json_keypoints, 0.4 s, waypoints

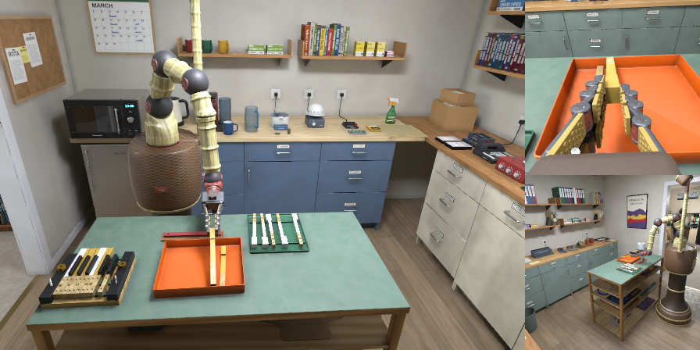R 612 266 109, 95 1 -31, 1 -100 0, 17. Base. Camera 1715 334 853, -90 10 -42, 10 99 2
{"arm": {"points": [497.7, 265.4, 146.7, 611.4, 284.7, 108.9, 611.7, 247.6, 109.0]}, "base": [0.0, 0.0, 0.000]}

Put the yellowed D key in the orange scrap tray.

{"arm": {"points": [517.7, 266.8, 130.6, 612.3, 281.7, 56.8, 612.3, 251.1, 56.9]}}
